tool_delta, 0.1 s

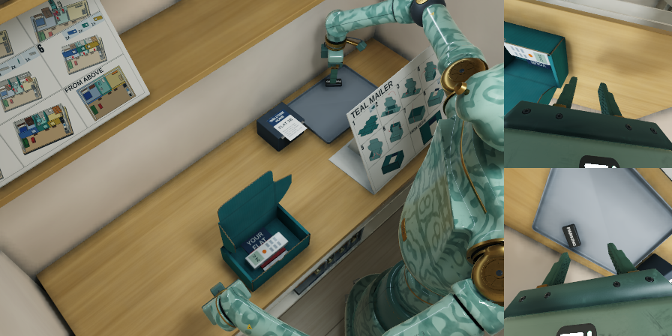R 219 1260 1252, 1 100 -1, -5 -1 -100, 71. L -132 1241 452, -19 87 45, -80 13 -58, 40. Base. Camera 1365, -4 83 56, 100 5 0

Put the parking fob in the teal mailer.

R517470537501500500500 L500500500 B500500500
